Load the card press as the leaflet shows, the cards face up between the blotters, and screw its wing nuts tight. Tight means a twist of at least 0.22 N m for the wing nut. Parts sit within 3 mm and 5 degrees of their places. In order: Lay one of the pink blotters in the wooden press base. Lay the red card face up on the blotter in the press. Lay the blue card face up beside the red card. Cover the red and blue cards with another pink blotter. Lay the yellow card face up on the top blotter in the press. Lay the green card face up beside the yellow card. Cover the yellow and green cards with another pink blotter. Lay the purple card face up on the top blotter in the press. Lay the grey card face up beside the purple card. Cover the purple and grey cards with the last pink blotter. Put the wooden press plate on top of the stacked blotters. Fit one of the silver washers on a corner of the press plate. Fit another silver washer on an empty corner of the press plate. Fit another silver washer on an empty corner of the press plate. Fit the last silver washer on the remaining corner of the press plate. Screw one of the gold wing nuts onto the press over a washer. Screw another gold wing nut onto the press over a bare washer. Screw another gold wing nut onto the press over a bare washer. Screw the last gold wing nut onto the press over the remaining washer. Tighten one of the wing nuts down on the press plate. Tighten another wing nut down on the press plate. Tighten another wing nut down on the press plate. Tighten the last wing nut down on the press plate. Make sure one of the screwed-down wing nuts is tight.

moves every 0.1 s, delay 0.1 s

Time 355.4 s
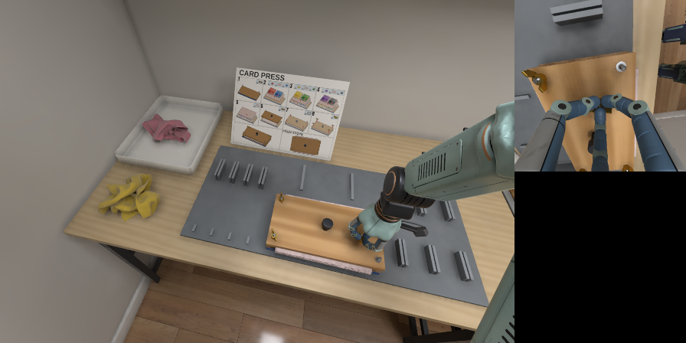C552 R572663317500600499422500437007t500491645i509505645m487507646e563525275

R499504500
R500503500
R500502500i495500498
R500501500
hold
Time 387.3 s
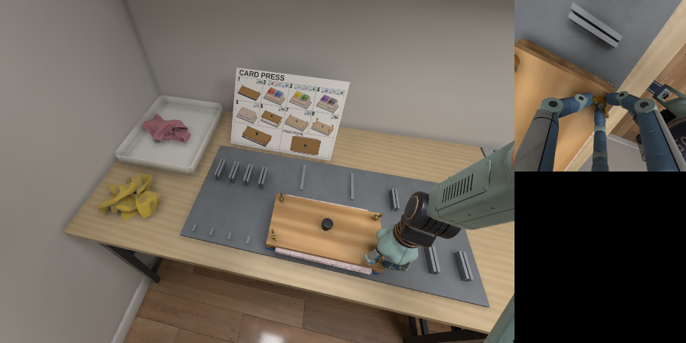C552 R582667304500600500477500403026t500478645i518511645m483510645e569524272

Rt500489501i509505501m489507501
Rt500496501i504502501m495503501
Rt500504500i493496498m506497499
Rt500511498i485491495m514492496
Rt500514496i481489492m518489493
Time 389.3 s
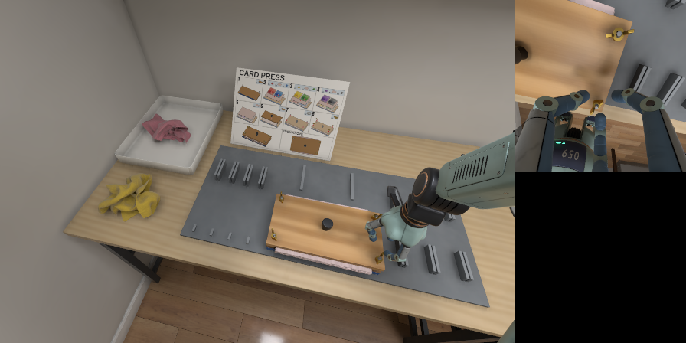C552 R584657313500600500596500474039t500473646i524514647m476514646e567522268

R502501511500441500500
R502500511500442500500
R503500512500442500500
R503500511500441501500
R503500511500441501500
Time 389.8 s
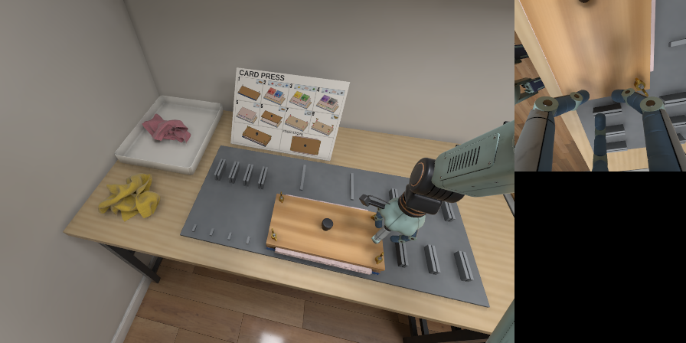C552 R585657319500600500567500575039t500473646i524514647m476514646e568524272

R503500511500442500500
R503501511500442500500
R503501511500441500500
R503500512500442500500
R502500512500441500500
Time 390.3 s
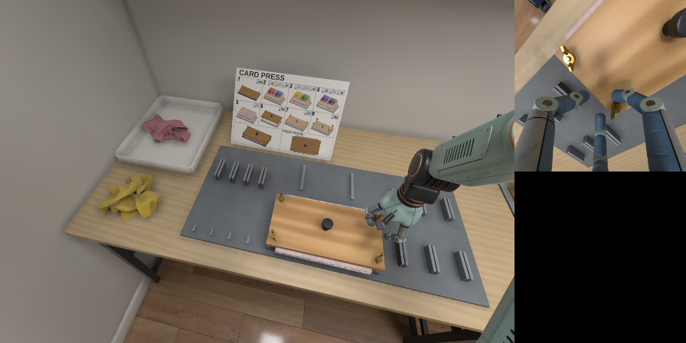C552 R587657325500600500465500594039t500473646i524514647m476514646e569526275

R502500511500441500500
R503500511500442500500
R503501511500442501500
R503501511500441501500
R503502511500441500500
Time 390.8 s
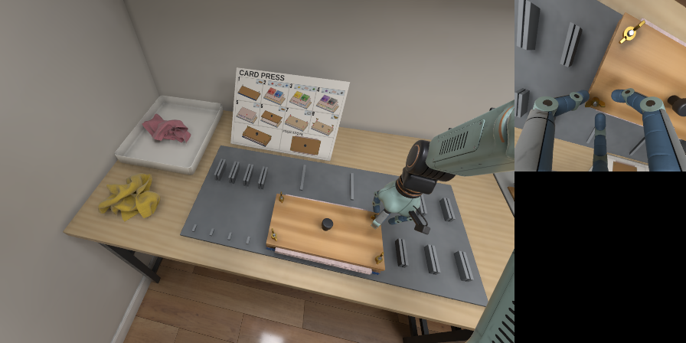C552 R588657331500600500401500510039t500473646i524514647m476514646e570529278

R502503511500444500500
R502505510500448500500
R502505507501461500500
R501504504501475500500
R500502502500487500500
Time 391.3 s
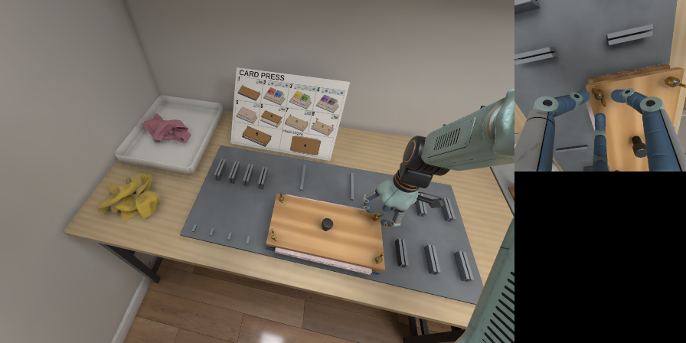C552 R589660335500600500425500434039t500473646i524514647m476514646e570532281

R500501501
hold
hold
R499504499500503500500
R499509499500505500500
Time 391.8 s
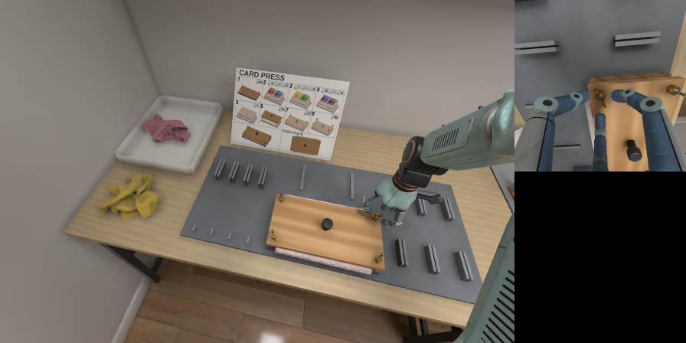C552 R589660336500600500426500433039t500473646i524514647m476514646e571532282

R499513500
R500513500
R500508500
hold
hold
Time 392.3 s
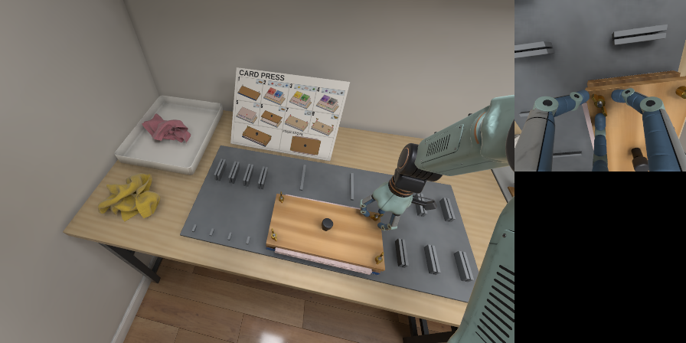C552 R589665336500600500424500435039t500473646i524514647m476514646e571535285

Rt500504500i495497500m504498500
hold
Rt500504500
Rt500501500i498499499m501499500
Rt500505498i493496497m506496497
R500501500t500502499i497498499m502499499
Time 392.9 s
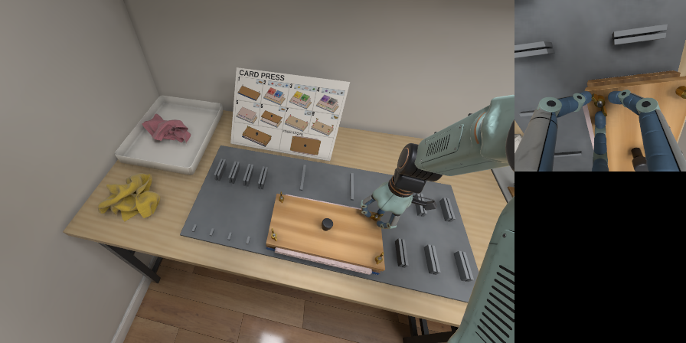C552 R589665336500600500424500435027t500478646i518510646m481511646e571535284

R500503500t500506498i492495497m508496497
R500503500t500509496i489493494m511494495
R500503500t500507498i492496496m508495497
R500503500t500503499i496498498m504498499
R500503500i496498499m502500500
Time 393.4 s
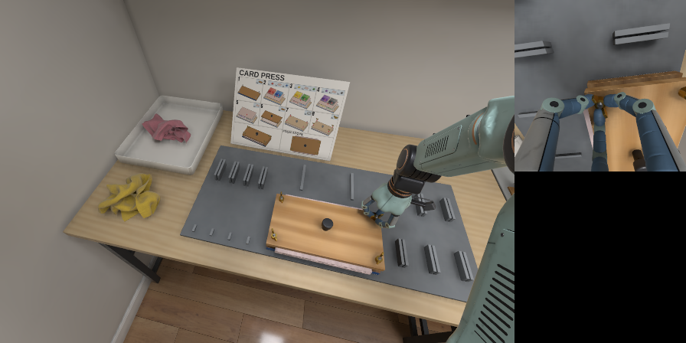C552 R589666336500600500424500435013t500484644i513508644m488506643e572535285

R500504499t500501500i497498499m501501500
R500503499t500499501i498499500m500501501
Ri500499500m499502501
Rt500498501i501499500m498503501
R500503499t500497501i502500501m497503501
Rm497503501
Rt500495502i504502502m496503502
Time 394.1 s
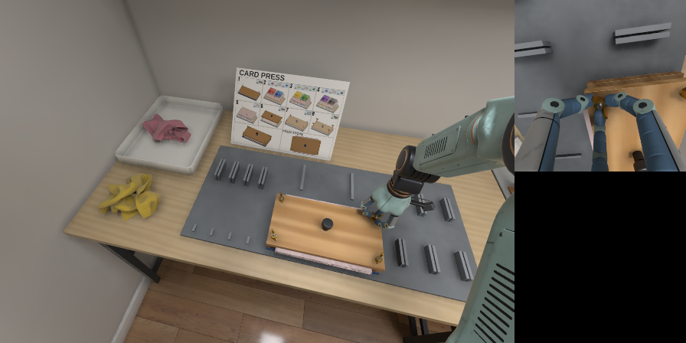C552 R589667336500600500424500435016t500483644i513508644m485508644e572536285

Rt500496502i503501502m497502502
Rt500498502i501500501m500501501
Rt500499501
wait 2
Rt500502500i496498499m504499499
Rt500506498i491495496m509495496
Rt500510496i487492493m513493493
hold
R500502499t500509496i488492493m511495494
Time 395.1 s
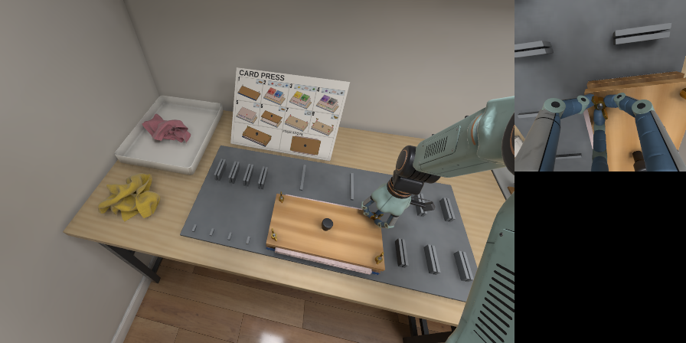C552 R589667336501600500424500435012t500485644i511508644m488505643e572536285

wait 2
R500502499500512500500
R500503499500533500500
R500503499500548500500
R500503499500553501500
R500503499500555501500
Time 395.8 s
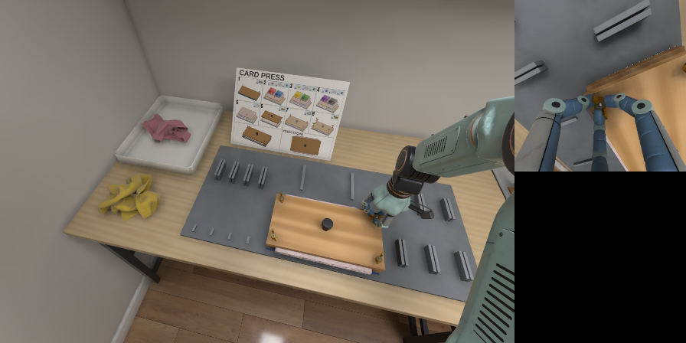C552 R589667336501600500404501471011t500485644i511508644m488505643e571536285

R500502499500554500500
R500503498500554500500
R499503498501553500500
R499503498500554500500
R499503498500554501500
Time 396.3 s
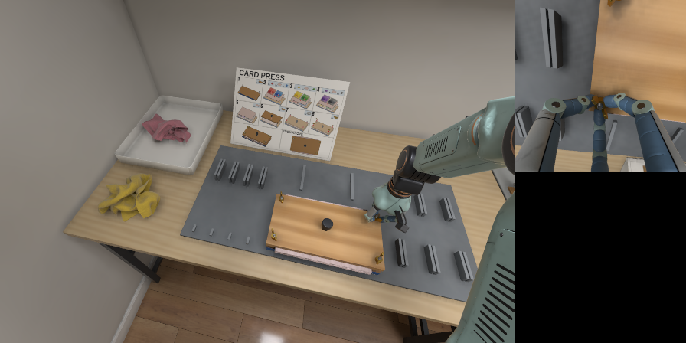C552 R589667336501600501431500572011t500485644i511508644m488505644e571536285

R499503499501554501500
R498502499501554500500
R498503499500554500500
R498503499500554500500
R498503499500554500500
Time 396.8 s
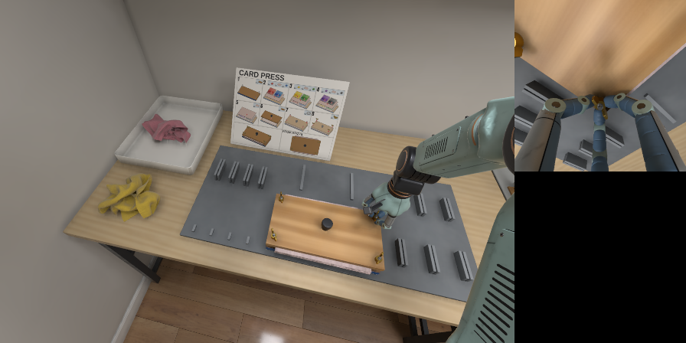C552 R589667336501600501522499597011t500486644i511508644m488506644e571536285

R498503499501554500500
R498503500501554500500
R498503500500554500500
R498502500500553500500
R499502501501554500500
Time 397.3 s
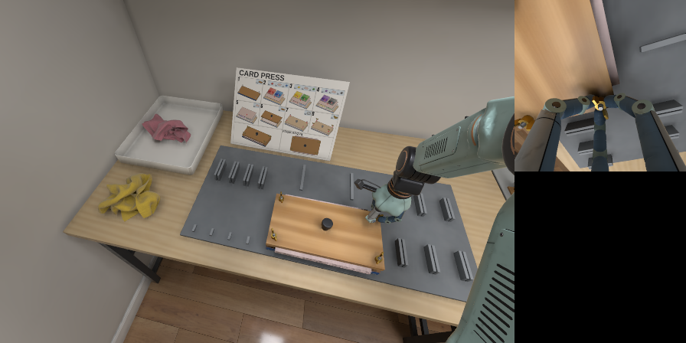C552 R589667336501600500594499534011t500486644i511508644m489506644e571536285

R499503501501554500500
R499503501500554500500
R499502501500553500500
R499503501500554500500
R499503501500553500500
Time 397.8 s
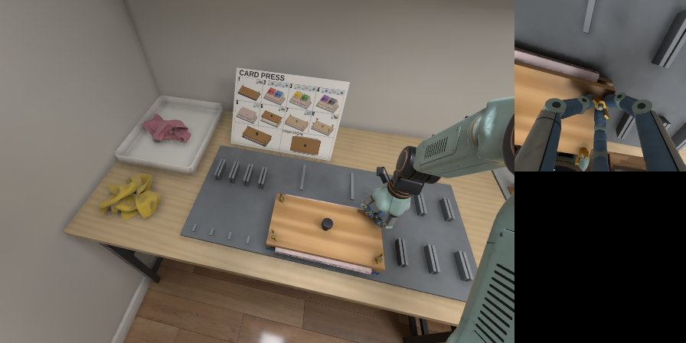C552 R589667336501600500580500439011t500486644i512508644m489506644e572536285

R500502501500554500500
R500503501500554500500
R500503500500554500500
R500503500500542500500
R500503500499521500500
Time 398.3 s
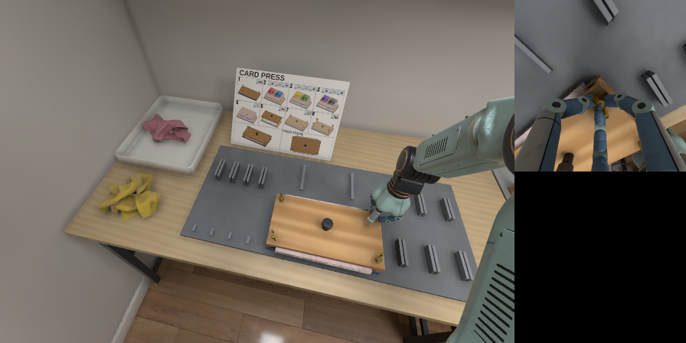C552 R589667336500600501495501400011t500486644i512508644m489506644e572536285

hold
hold
R500500500500500500500
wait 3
R501502500500499500500t500506497i489493494m508496495
Rt500503499i495497498m503498498
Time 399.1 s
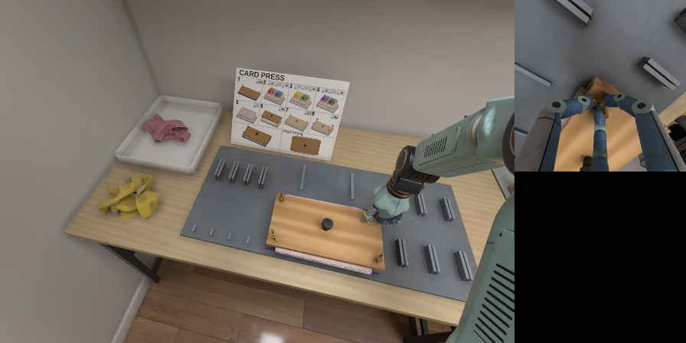C552 R589667336501600500486500401011t500486644i512508644m489506644e572536285

R500502500500498500500t500499500i501500500m499500500
R500501500t500497500i503501500m498501500
R500491500t500495500i504502500m496503500
R501481500500496500500i504502500
R501482500500476500500m498502500
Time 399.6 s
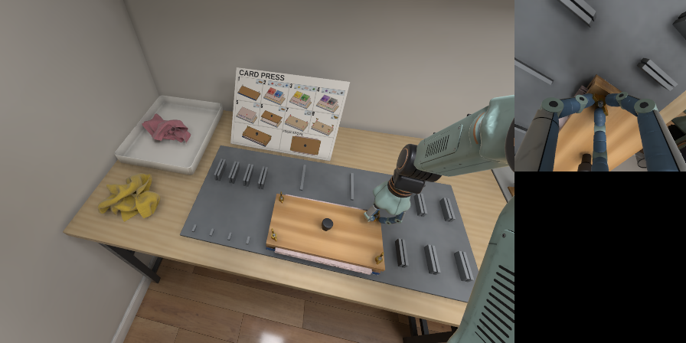C552 R589663336501600500490500401020t500481644i515510644m485508644e571533283

R500489500499455500500t500498501i503501501m497502501
R500496501499446500500t500497502i504501502m496503502
R500499501500445501500t500496502i504501502m495503502
R500500500500444501500i503501501m496502502
R500500499500444500500
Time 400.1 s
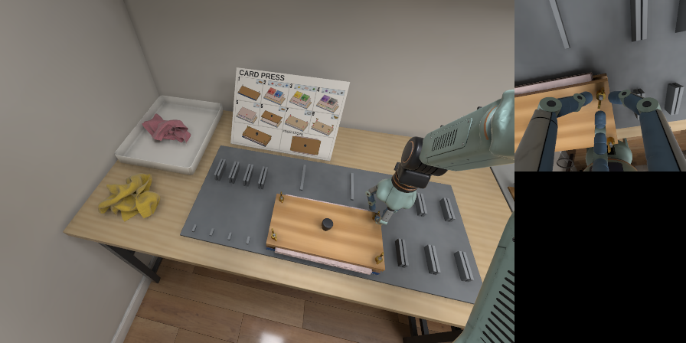C552 R589660336500600500575500434030t500477646i520511646m480511646e570532282

R500500500500443500500t500499500i501501500
R500500500500443500500
R500500500500444501500
R500500500500444501500
R500500500500444500500
